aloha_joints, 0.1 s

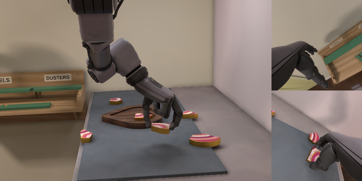R joints -53 0 109 -38 -72 122, 33 -375 71, -1 0 -100, -25 -97 0, 50, tips 15 12 125, 23 77 125, 5 77 125, -12 42 57, -28 39 52. L joints 22 23 87 23 -73 -1, 592 425 264, 0 0 -100, -100 0 0, 96, tips 15 12 123, 26 -105 124, 5 -106 125, -16 -106 122, -40 -102 103. Torso joints 741. Camera -958 -253 404, 97 -5 -23, -6 -100 -4
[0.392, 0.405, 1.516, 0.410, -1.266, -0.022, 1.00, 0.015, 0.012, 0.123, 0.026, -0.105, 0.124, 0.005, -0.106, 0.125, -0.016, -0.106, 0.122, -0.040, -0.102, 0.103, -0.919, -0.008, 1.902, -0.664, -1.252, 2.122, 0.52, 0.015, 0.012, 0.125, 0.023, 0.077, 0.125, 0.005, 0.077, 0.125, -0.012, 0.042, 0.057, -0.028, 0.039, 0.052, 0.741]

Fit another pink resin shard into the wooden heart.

[0.392, 0.405, 1.516, 0.410, -1.266, -0.022, 1.00, 0.015, 0.012, 0.123, 0.026, -0.105, 0.124, 0.005, -0.106, 0.125, -0.016, -0.106, 0.122, -0.040, -0.102, 0.103, -0.924, 0.012, 1.888, -0.731, -1.104, 1.982, 0.37, 0.016, 0.020, 0.124, 0.023, 0.074, 0.125, 0.005, 0.072, 0.124, -0.011, 0.041, 0.058, -0.027, 0.038, 0.053, 0.741]
